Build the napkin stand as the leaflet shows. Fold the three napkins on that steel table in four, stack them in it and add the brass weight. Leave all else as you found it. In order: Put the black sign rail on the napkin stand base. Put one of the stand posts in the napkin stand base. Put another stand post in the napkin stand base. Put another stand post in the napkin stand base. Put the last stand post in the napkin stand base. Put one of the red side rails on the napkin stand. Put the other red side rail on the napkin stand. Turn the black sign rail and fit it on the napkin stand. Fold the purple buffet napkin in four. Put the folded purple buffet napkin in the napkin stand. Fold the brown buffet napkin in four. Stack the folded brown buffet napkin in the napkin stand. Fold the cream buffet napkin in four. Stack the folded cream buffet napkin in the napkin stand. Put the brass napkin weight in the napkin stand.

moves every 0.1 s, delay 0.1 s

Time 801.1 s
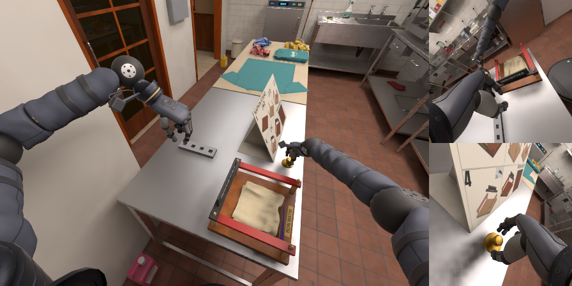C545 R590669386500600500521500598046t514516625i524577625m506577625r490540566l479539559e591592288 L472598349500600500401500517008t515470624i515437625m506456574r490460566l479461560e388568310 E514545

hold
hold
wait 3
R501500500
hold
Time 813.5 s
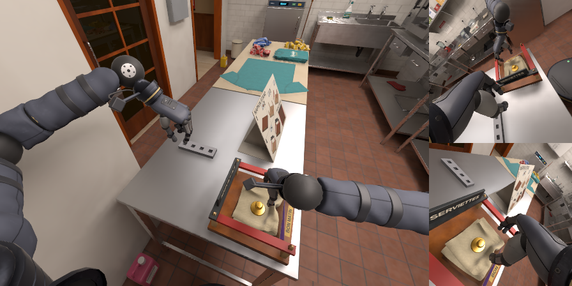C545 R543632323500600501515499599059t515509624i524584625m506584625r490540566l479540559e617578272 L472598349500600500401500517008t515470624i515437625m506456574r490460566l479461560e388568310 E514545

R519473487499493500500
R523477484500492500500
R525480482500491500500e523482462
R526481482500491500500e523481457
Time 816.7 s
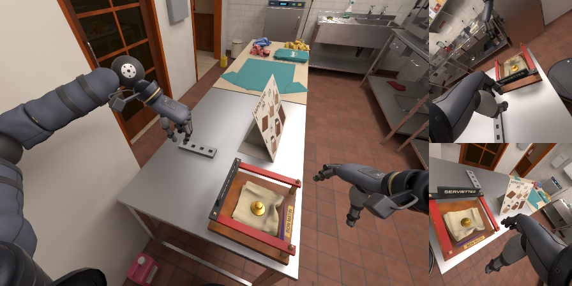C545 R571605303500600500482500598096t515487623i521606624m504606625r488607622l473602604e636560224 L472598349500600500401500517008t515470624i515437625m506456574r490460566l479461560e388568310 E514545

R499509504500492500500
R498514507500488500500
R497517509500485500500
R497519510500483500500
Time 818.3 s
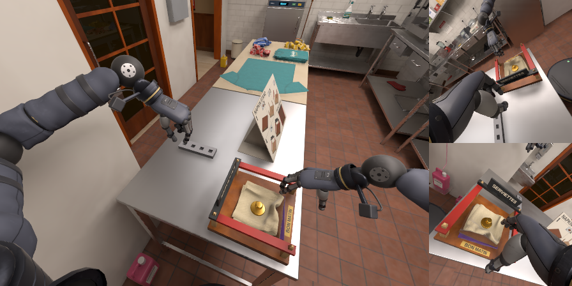C545 R567635318500600500412500547096t515487623i521606624m504606625r488607622l473602604e632570244 L471598349500600500401500517008t515470624i515437625m506456574r490460566l479461560e388568310 E514545

R498521502501494500500
R498522500500496500500
R498522500500497500500
R497522501500497500500e496506507
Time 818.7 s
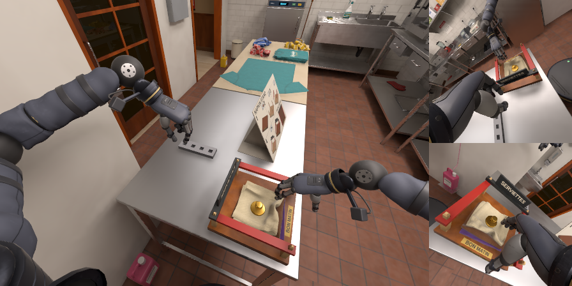C545 R566644319500600500408500538096t515487623i521606624m504606625r488607622l473602604e630574248 L472598349500600500401500517008t515470624i515437625m506456574r490460566l479461560e388568310 E514545

R497522500500497500500
R497521500500497500500
R498520500500497500500
R499515500
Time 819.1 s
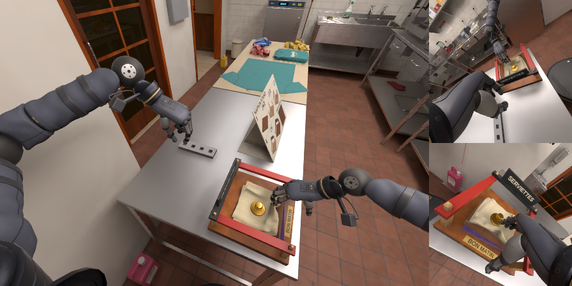C545 R565653319500600500406500535096t515487623i521606624m504606625r488607622l473602604e628578251 L472599349500600500401500517008t515470624i515437625m506456574r490460566l479461560e388568310 E514545

R500511500
R500509500
R500508500
R500509500
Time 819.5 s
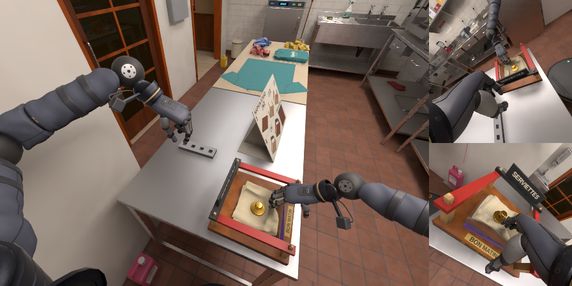C545 R565659319499600500406500533096t515487623i521606624m504606625r488607622l473602604e627581252 L471599349500600500401500517008t515470624i515437625m506456574r490460566l479461560e388568310 E514545

R500509500
R502508500
R504507499
R506505499
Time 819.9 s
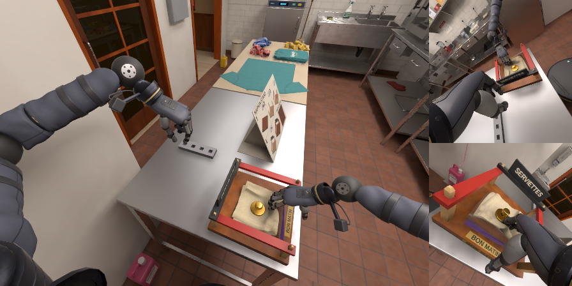C545 R565662319500600500406500533096t515487623i521606624m504606625r488607622l473602604e626583252 L472599349500600500401500517008t515470624i515437625m506456574r490460566l479461560e388568310 E514545

R507503499
R508501499
R508499499
R508499499
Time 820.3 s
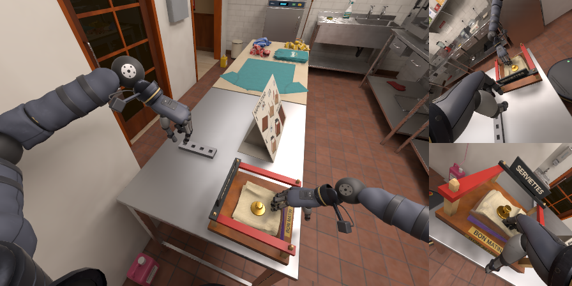C545 R568664319499600500406500533096t515487623i521607624m504606625r488607622l473602604e627584251 L472599349500600500401500517008t515470624i515437625m506456574r490460566l479461560e388568310 E514545

R508500499i500499501
R508500499
R508500499
R509500499
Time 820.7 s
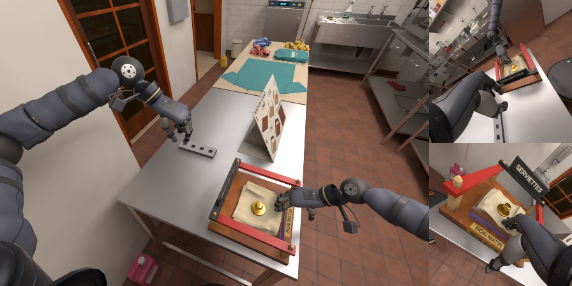C545 R571664319499600500406499533096t515487623i521606624m504607625r488607622l473602604e627584249 L472599349500600500401500517008t515470624i515437625m506456574r490460566l479461560e388568310 E514545

R509500499
R508500499
R508500499
R508500499
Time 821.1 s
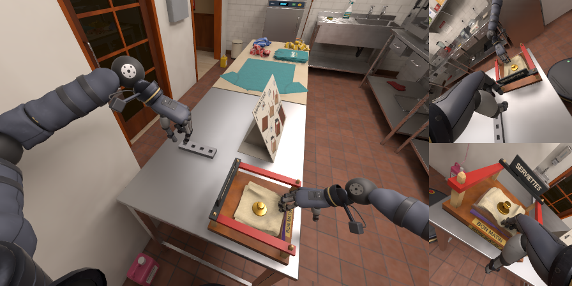C545 R575664318499600500406499533096t515487623i521605625m504607625r488607622l473602604e628583248 L472599349500600500401500517008t515470624i515437625m506456574r490460566l479461560e388568310 E514545

R508500499
R506499500e502495499
R504499500
R502500500
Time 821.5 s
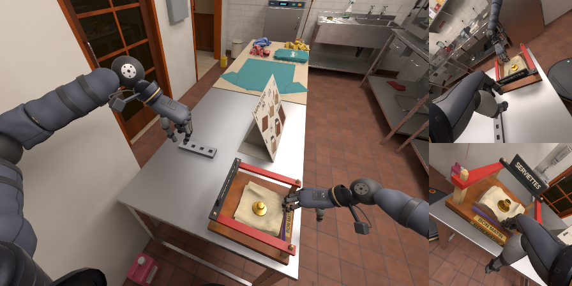C545 R578663318499600500406500533096t515487623i521604625m504607625r488607622l473602604e629582247 L471598349500600500401500517008t515470624i515437625m506456574r490460566l479461560e388568310 E514545

hold
hold
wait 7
R501496500 Lt500503500i500497500
R502491500 L499499500t500512500i500488500
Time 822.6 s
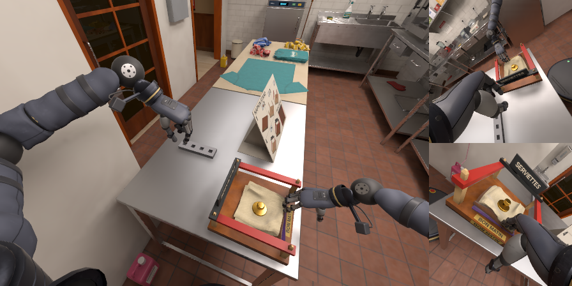C545 R578663318500600500406500533096t515487623i521604625m504607625r488607622l473602604e629582247 L472598349500600500401500517008t515470624i515437625m506456574r490460566l479461560e388568310 E514545

R503486500 Lt500520500i500481500
R503482499 L498498499t500525500i500475500
R503480498 L498498498t500526500i500474500
R503480498 L499498498t500522499i500479499
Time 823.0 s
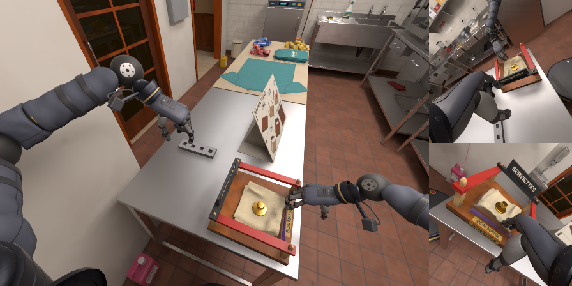C545 R579657318500600500406500533096t515487623i521604625m504606625r488607622l473602604e630579245 L471598349500600500401500517043t515493624i515413626m506456574r490460566l479461560e387568310 E514545

R502478496500503500500 L499498499t500515498i500487497
R501475494500507500500 L498498499
R501471490500510500500 L498497499
R500470487500512500500 L498497498
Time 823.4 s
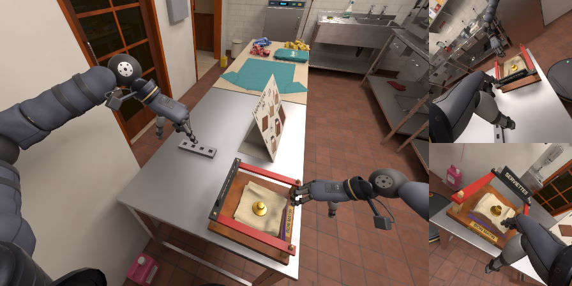C545 R580648316500600500407500538096t515487623i521604625m504606625r488607622l473602604e632575241 L470597349500600500401500517068t515511623i515398625m506456574r490460566l479461560e387567309 E514545

R499470486500512500500 L498497498t500501500
R499470486500512500500 L498497498
R499470487500513500500 L497497499
R499470487499513500500 L497498499
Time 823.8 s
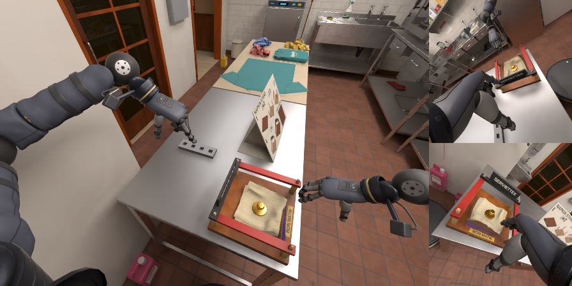C545 R580633310500600501417500556096t515487623i521604625m504606625r488607622l473602604e635569230 L469596348500600500401500517070t515512623i515399625m506456574r490460566l479461560e386567309 E514545

R499470487499512500500 L498498498
R499471487500512500500 L498497498
R499477489500510500500
R499483492500507501500 L499498499
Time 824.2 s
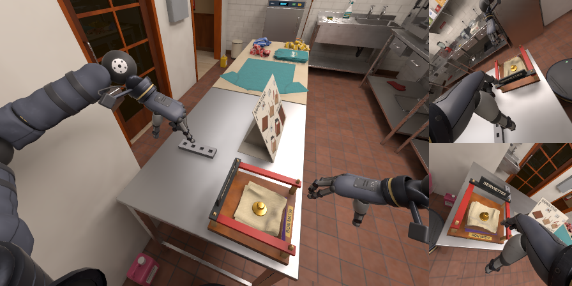C545 R580620304500600501429500570096t515487623i521604625m504606625r488607622l473602604e636564221 L468595347500600500401500517070t515512623i515399625m506456574r490460566l479461560e385567308 E514545

R500492497
R500498500500501500500
R500500500
hold
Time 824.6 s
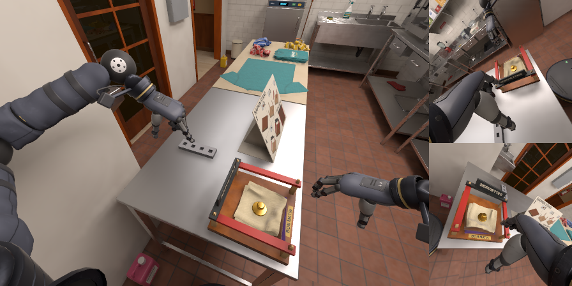C545 R579617303500600501432499574096t515487623i521604625m504606625r488607622l473602604e636562217 L468595347500600500401500517070t515512623i515399625m506456574r490460566l479461560e385567308 E514545

hold
R500500500
hold
hold
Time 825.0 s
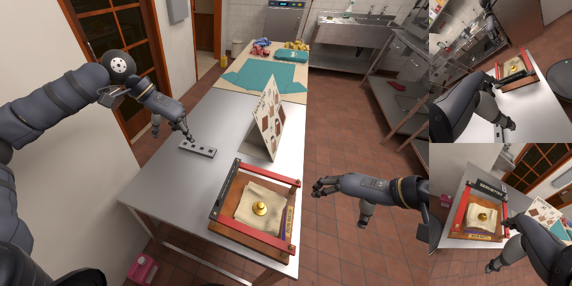C545 R579617303500600501432500574096t515487623i521604625m504606625r488607622l473602604e636562217 L468595347500600500401500517070t515512623i515399625m506456574r490460566l479461560e385567308 E514545

hold
hold
hold
hold
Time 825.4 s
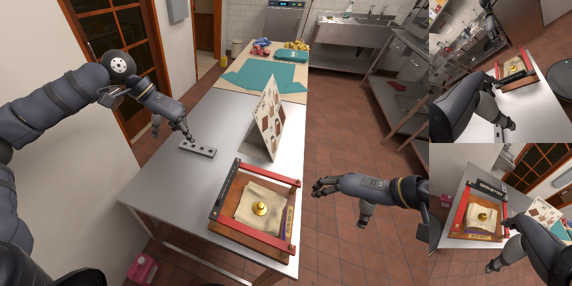C545 R579617303500600501432500574096t515487623i521604625m504606625r488607622l473602604e636562217 L468595347500600500401500517070t515512623i515399625m506456574r490460566l479461560e385567308 E514545

hold
hold
hold
hold
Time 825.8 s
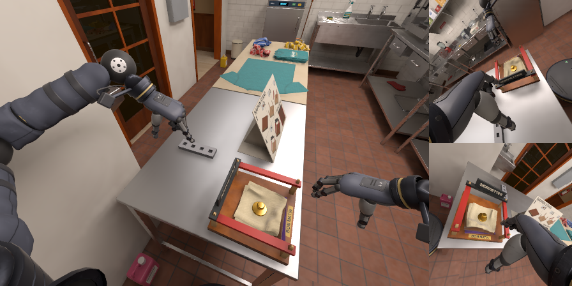C545 R579617303500600501432500574096t515487623i521604625m504606625r488607622l473602604e636562217 L468595347500600500401500517070t515512623i515399625m506456574r490460566l479461560e385567308 E514545

done
